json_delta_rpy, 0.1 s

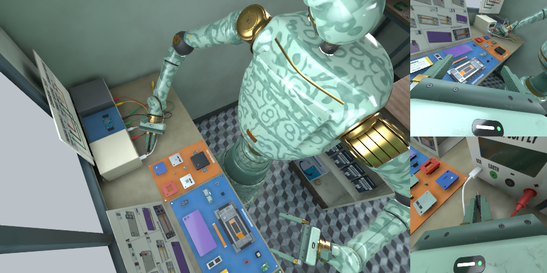R 488 -262 15, 57 60 -56, 72 -69 0, 10. L 263 330 176, 54 -79 -29, -82 -58 3, 110. Base. Camera 536 181 961, -29 -34 -90, -84 54 7

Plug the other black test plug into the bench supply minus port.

{"right": {"position": {"x": -0.2, "y": -1.2, "z": 3.1}, "rotation": {"roll": 0.0, "pitch": 0.0, "yaw": -3.9}, "grip": 0.00}}
